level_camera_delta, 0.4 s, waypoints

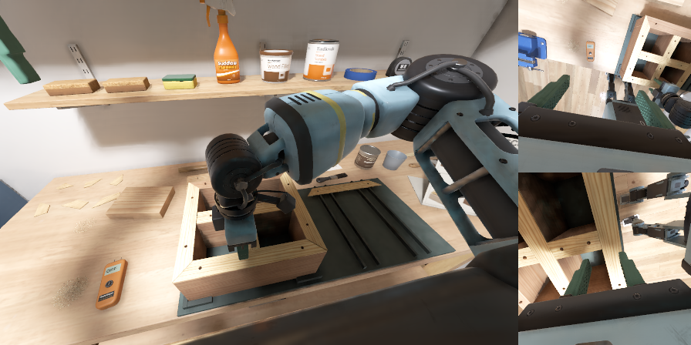R -38 357 190, 0 100 -1, 19 -1 -98, 47. L -337 40 220, 0 100 0, 98 0 20, 110. Base. Head -12 40. Camera 564, 0 64 77, 100 0 0

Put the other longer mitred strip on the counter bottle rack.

R620499615500500500500 L501500500500500500500 B500500500
